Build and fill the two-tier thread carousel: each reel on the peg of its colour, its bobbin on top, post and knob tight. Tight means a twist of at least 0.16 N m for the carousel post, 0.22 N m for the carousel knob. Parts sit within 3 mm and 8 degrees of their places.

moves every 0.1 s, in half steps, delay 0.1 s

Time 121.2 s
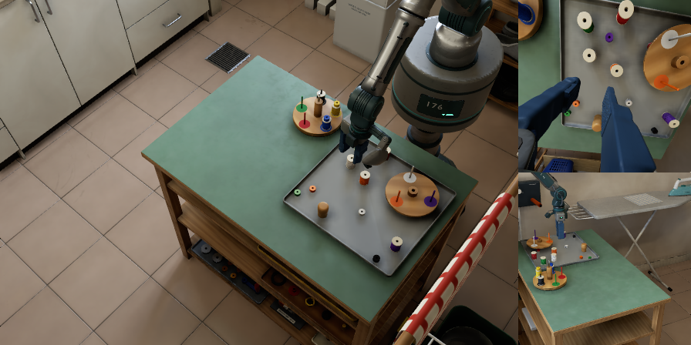C555 R563845502500600501564501423040e609715553

R524518389498496500500
R525516391496494501500
R525516391
R523516391498496498500
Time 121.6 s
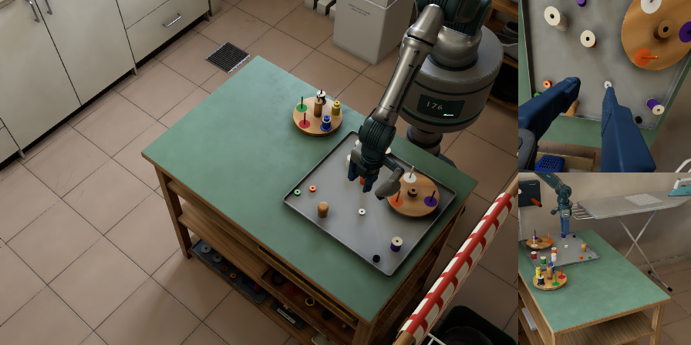C555 R567849478500600501566501425040e610726540

R522516389498494498500
R523518391498494500503
R526520395498496500503
R523524401498496500503
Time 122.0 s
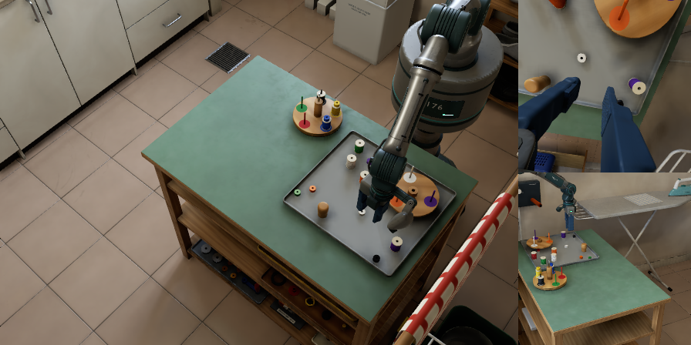C555 R572853454500600501569500428040e612741527

R519530421498496500500
R513536444498496500500
R507534472
R502524491
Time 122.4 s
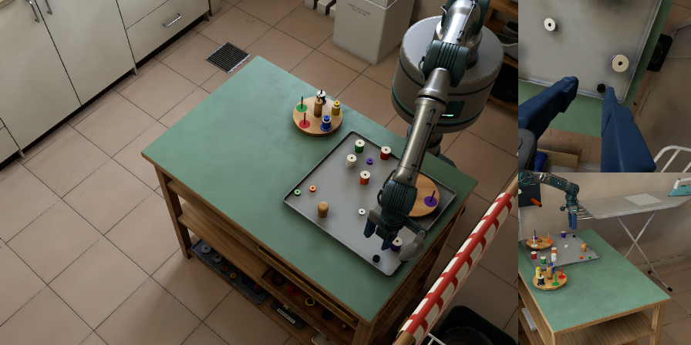C555 R576859437500600501571501430043e614761517

R500512502
hold
R502500502498500500500
R502498502
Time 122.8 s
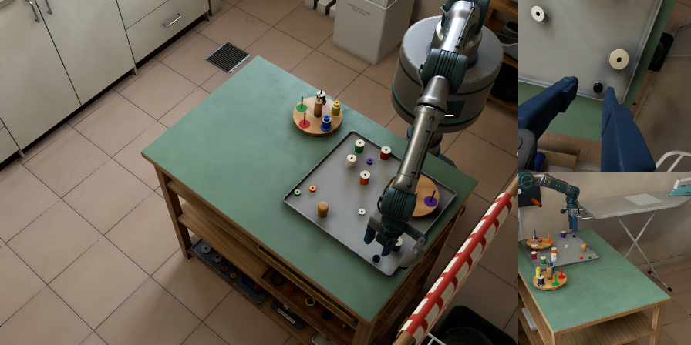C555 R576863435500600500571500430043e613764516

hold
hold
hold
R498504500500500500497
R497512496500500500491
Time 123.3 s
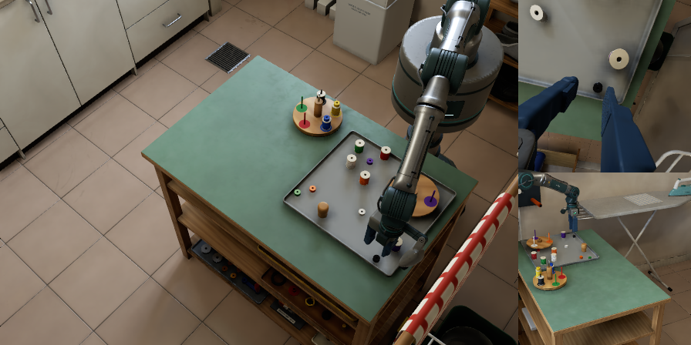C555 R576863435500600500571500430043e613764516

R498526498
R500536500500500500487
R503542504
R503538504
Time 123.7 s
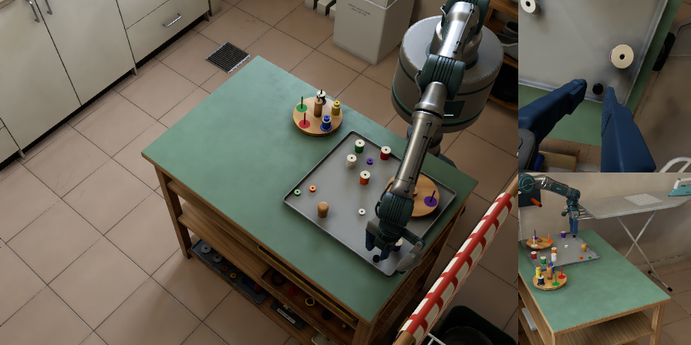C555 R575869434500600500571500430029e613770515

R503526504
R502516502
R500510502
R501506504498500502497
